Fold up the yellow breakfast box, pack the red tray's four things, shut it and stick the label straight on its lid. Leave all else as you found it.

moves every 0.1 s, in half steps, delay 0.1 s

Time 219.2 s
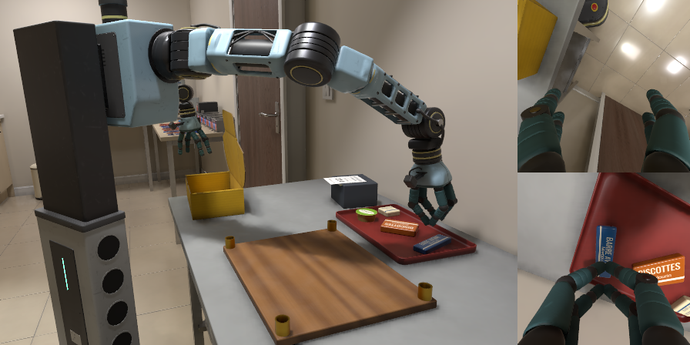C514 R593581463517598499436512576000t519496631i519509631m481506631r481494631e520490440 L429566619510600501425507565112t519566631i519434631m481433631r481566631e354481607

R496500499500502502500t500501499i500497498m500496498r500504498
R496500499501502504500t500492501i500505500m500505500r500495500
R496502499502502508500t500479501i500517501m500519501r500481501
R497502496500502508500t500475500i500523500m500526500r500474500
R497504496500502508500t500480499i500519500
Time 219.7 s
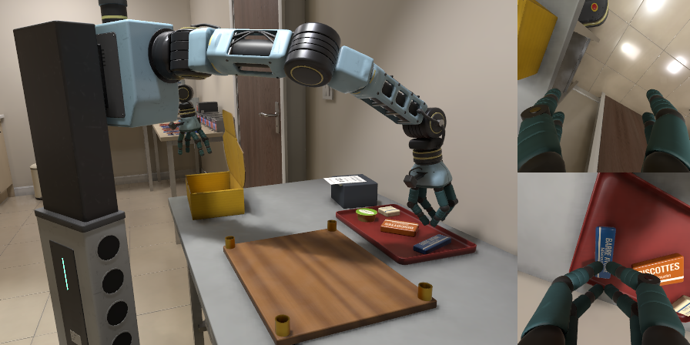C514 R593582463515599499436510576018t519483632i519517631m481515632r481484632e521491441 L429566619510600501425507565112t519566631i519434631m481433631r481566631e354481607

R497504496500504508500
R497504496502504508500m500505499r500495499
R495504497502504508500t500499500
R497502496502502508500
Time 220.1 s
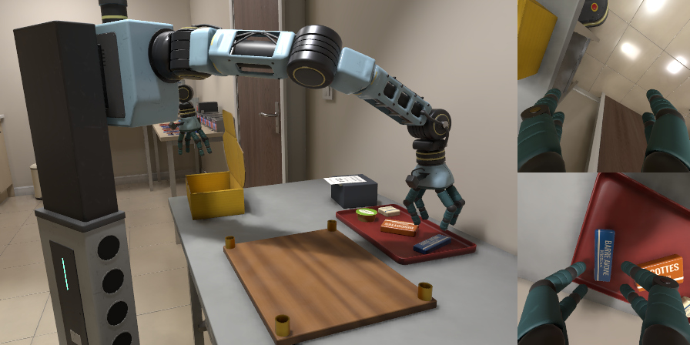C514 R593583462510599499437507577047t519468631i519532631m481532631r481468631e522492444 L429566619510600501425507565112t519566631i519434631m481433631r481566631e354481607

R497502496502502508500m500499500r500501500
R495504497502502510500
R495502497502502508500i500499500
R496502499501502506500
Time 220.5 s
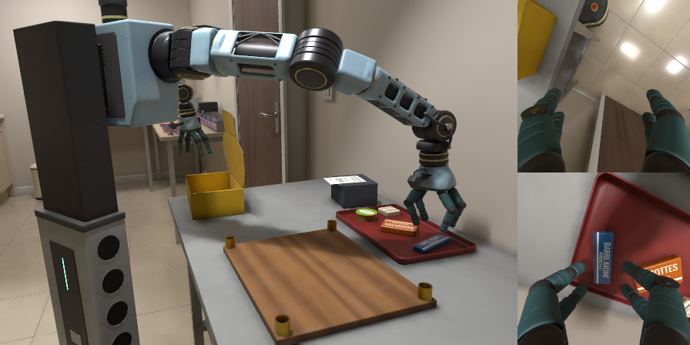C514 R593583462506600500438504578048t519468631i519532631m481532631r481468631e523493447 L429566619510600501425507565112t519566631i519434631m481433631r481566631e354481607

hold
R498498498
hold
hold
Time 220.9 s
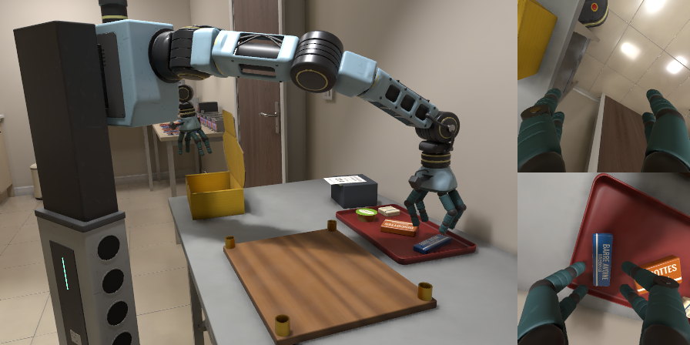C514 R593584461504600500438502579047t519468631i519531631m481531631r481468631e523493448 L429566619510600501425507565112t519566631i519434631m481433631r481566631e354481607

hold
R493520495498504500500i500499500m500499500r500501500
R488540490500508500500t500504500i500493499m500494499r500506499
R488554490t499500500i500499500m500499500r500501500
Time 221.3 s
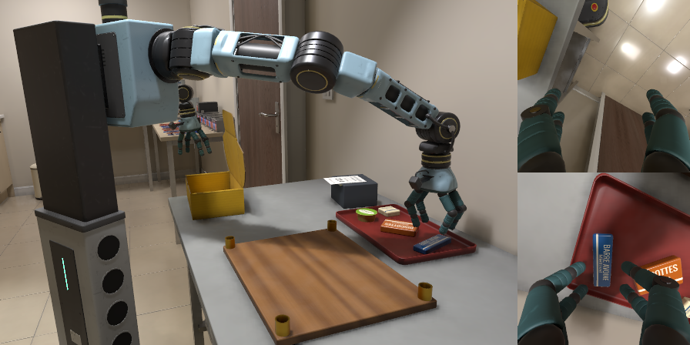C514 R592586461504600500439502579045t519469631i519530631m481530631r481470631e524495449 L429566619510600501425507565112t519566631i519434631m481433631r481566631e354481607

R490552492t500501500
R493542497
R495530497
R496518499m500501500
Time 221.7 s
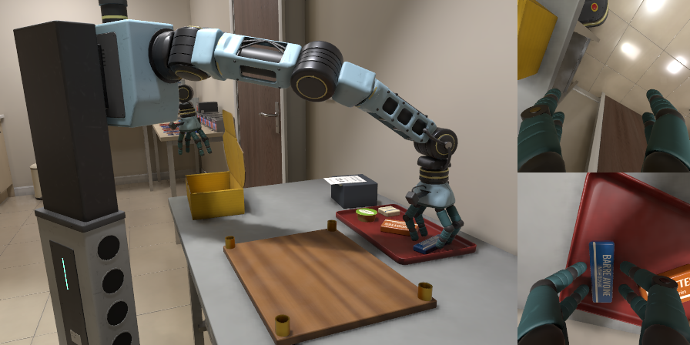C514 R591594460503600500441502581044t519470631i519530631m481530631r481470631e524499452 L429566619510600501425507565112t519566631i519434631m481433631r481566631e354481607

hold
hold
hold
Ri500501500
hold
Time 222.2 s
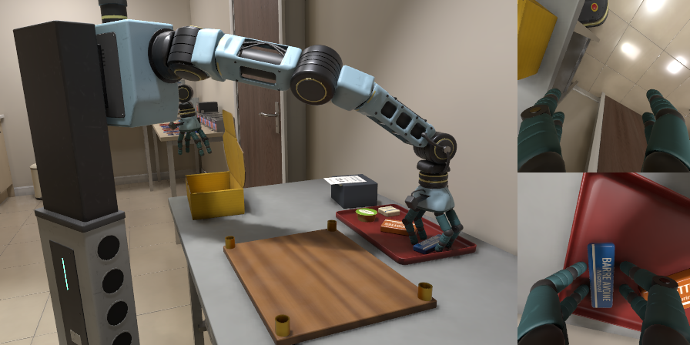C514 R591595460503600500441502581044t519470631i519530631m481530631r481470631e524500453 L429566619510600501425507565112t519566631i519434631m481433631r481566631e354481607

Rt500505500i500496500m500495500r500505500
hold
Rt500505500m500495500r500505500
Rt500505500i500495500m500495500r500505500
Rt500505500m500495500r500505500
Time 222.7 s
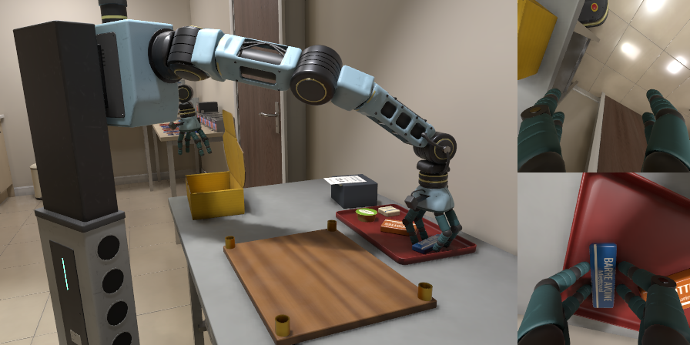C514 R591595460503600500441502581035t519476631i519527631m481525631r481475631e524500453 L429566619510600501425507565112t519566631i519434631m481433631r481566631e354481607

Rt500505500i500495500m500495500r500505500
Rt500499500m500501500r500499500
Rt500502499i500495499m500495499r500505499
Rt500506498i500491498m500490497r500510497
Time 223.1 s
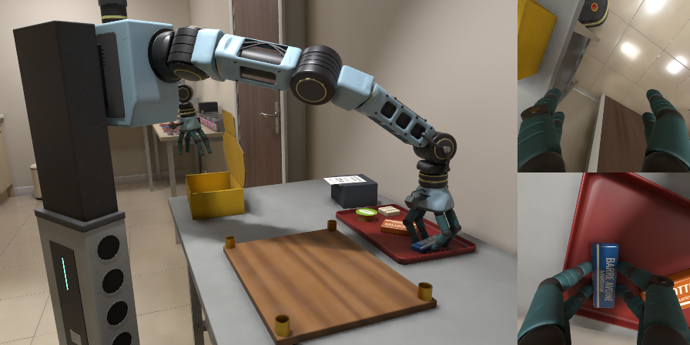C514 R591595460503600500441502581031t519477631i519525631m481524631r481476631e524500453 L429566619510600501425507565112t519566631i519434631m481433631r481566631e354481607

Rt500510497i500487496m500485495r500515495
Rm500486496r500513496
Rt500507498
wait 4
R498496500
R498484500
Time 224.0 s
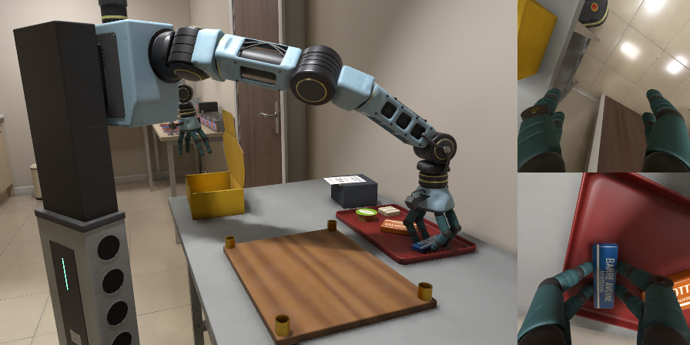C514 R591595460503600500441502581027t519480630i519523630m481522631r481479631e524500453 L429566619510600501425507565112t519566631i519434631m481433631r481566631e354481607

R498468500
R498438498
R496416499
R496426499
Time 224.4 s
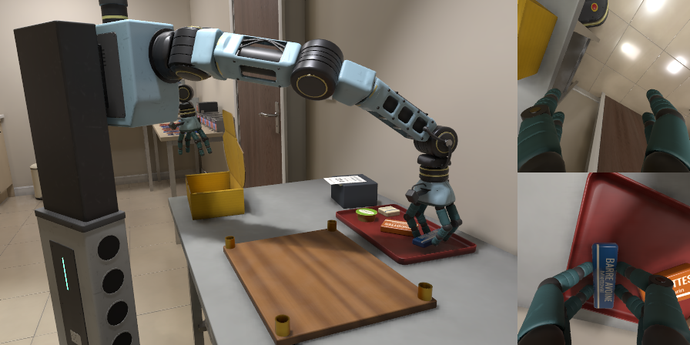C514 R592588460504600500441502581027t519480630i519523630m481522631r481479631e523495448 L429566619510600501425507565112t519566631i519434631m481433631r481566631e354481607

hold
hold
R498492500
hold
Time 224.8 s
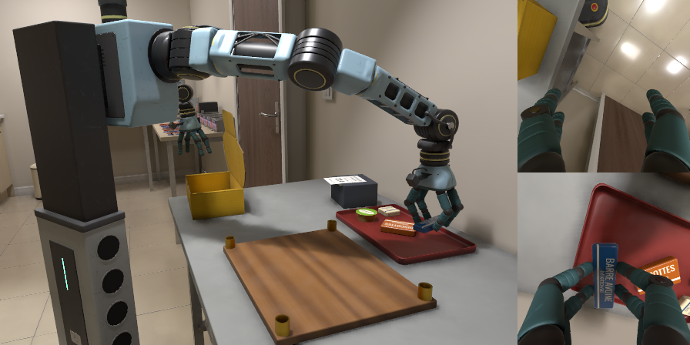C514 R591583460504600500441502581027t519480630i519523630m481522631r481479631e522492445 L429566619510600501425507565112t519566631i519434631m481433631r481566631e354481607

hold
L512498459502520498500t500494500i500506500m500506500r500494500
L528498417503540495500t500488500i500512500m500513500r500488500
L543498379503558493500t500488500i500512500r500488500
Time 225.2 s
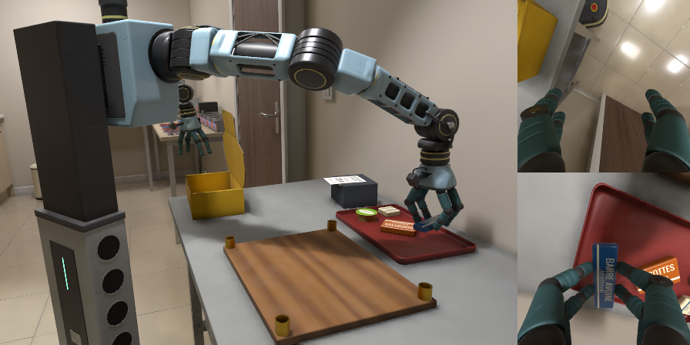C514 R591582460504600500441502581027t519480630i519523630m481522631r481479631e522492445 L431566615511599500430507571104t519560631i519439631m481439631r481561632e355481607

L548498366505566493500t500489500i500511500m500511500r500489500e546496503
L549500361503568493500t500499500i500503500m500503500r500498500e558494503
L548504364503566493500t500494500i500509501m500509501r500491501
L539524380501556494500t500499500i500501500m500501500r500499500
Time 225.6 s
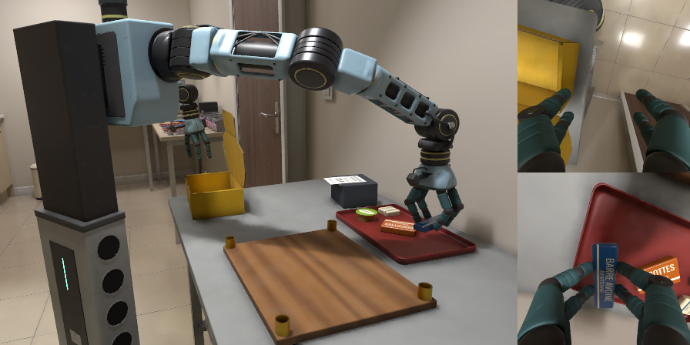C514 R591582460504600500441502581027t519480630i519523630m481522631r481479631e523492445 L439566595513599499458507591087t519552631i519449632m481448631r481552632e362480607

L531546404501542494500t500494501i500508501m500508501r500492501
L519568431501526496500t500499500i500500499m500501499r500499499
L511582455t500497500i500504500m500504500r500497500
L506590468t500502499i500498499m500498499r500503499
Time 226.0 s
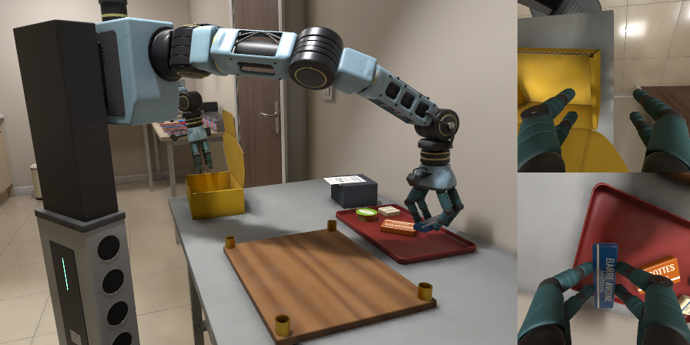C514 R591582460504600500441502581027t519480630i519523630m481522631r481479631e523492445 L443575582515599497476507597078t519547632i519453632m481453632r481547632e371485607

L503588475t500501499r500502499e539550492
L500566482e527532494
Lm500499500
hold
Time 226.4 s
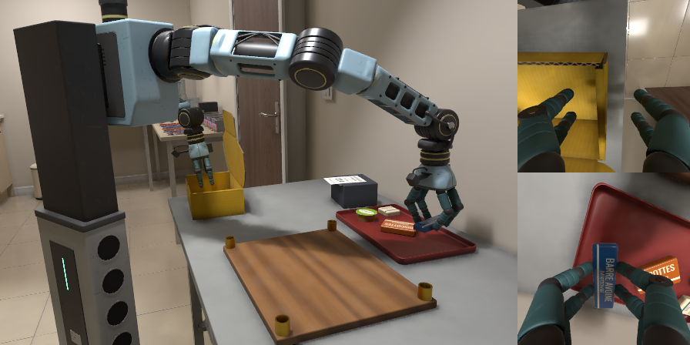C514 R591582460504600500441502581027t519480630i519523630m481522631r481479631e522492445 L444586579515599497476507597081t519548631i519451631m481451631r481549631e376491606

hold
hold
hold
Lt500488501i500507501m500507501r500493501
Lt500490501
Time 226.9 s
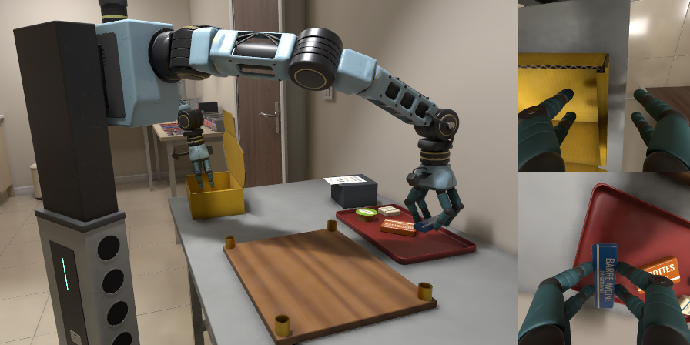C514 R591582460504600500441502581027t519480630i519523630m481522631r481479631e522492445 L444587579515599497476507597080t519548631i519451631m481451631r481549631e376491606

Lt500491501i500507501m500507501r500493501
Lt500492500i500507500m500507500r500493500
Lt500492500i500507500m500507500r500493500
Lt500492501i500507500m500507500r500493500
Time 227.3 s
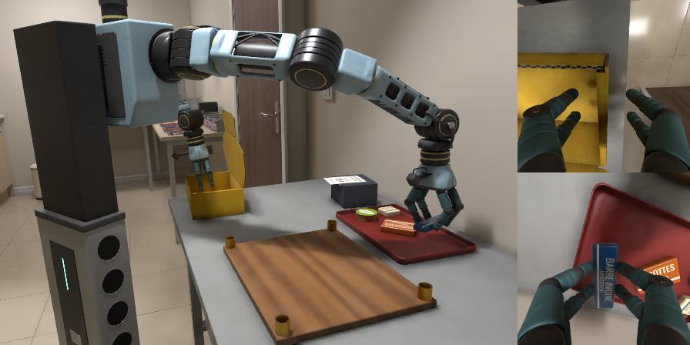C514 R591582460504600500441502581027t519480630i519523630m481522631r481479631e522492445 L444587579515599497476507597059t519535632i519460632m481460632r481541632e376491606

Lt500493501i500507500m500507500r500493500
Lt500493501i500507500m500507500r500493500
Lt500492500i500507500m500507500r500493500
Lt500492499i500507499m500507499r500494499
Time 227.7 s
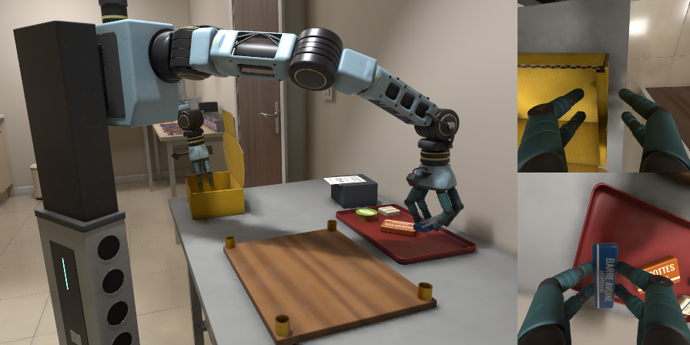C514 R591582460504600500441502581027t519480630i519523630m481522631r481479631e522492445 L444587579515599497476507597042t519526633i519467632m481467632r481533632e376491606

Lt500491499i500506499m500507499r500494500
Lt500492499i500506500m500506500r500495500
Lt500492499i500505500m500505500r500495500
Lt500492499i500505500m500505500r500495500
